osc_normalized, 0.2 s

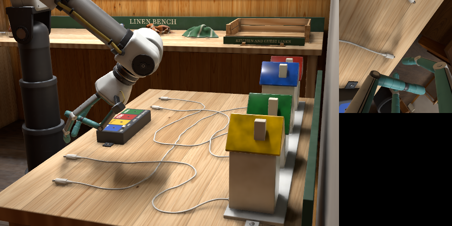R 303 -385 56, -64 -1 -77, -77 -1 64, 52, tips 0 53 154, 19 12 200, -19 12 200. Base. Camera 773 -1351 446, -22 93 -30, 97 22 -3

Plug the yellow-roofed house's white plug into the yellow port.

[-0.002, -0.004, -0.008, 0.003, 0.003, -0.002, 0.41, 0.000, 0.000, 0.000, 0.000, 0.000, 0.000, 0.000, 0.000, 0.000, 0.000, 0.000, 0.000]
